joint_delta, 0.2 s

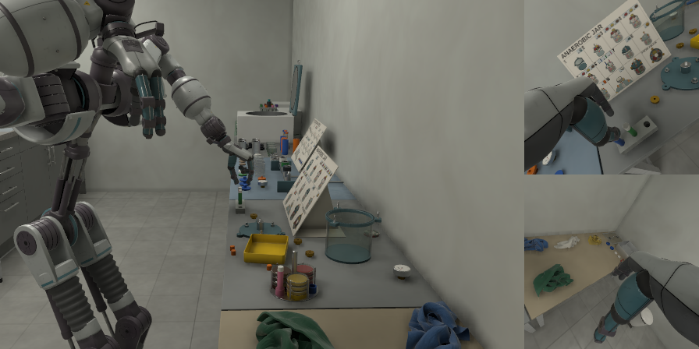R joints 126 81 -72 139 80 -114 90, 460 -387 1298, -1 1 -100, 75 -66 -1, 119, tips 21 -14 152, 30 130 154, 6 130 155. L joints 66 123 -96 131 6 -17 91, 303 607 926, 6 0 -100, -97 -23 -6, 15, tips 21 -33 153, 23 -83 155, 9 -54 93. Torso joints 507. Base. Camera 953 -1176 1417, -29 93 -24, 95 30 1

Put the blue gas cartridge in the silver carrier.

R500499499499499500500500t500500500i500500500m500500500 L525510463488485500508501t500500500i500500500m500500499 B500500500
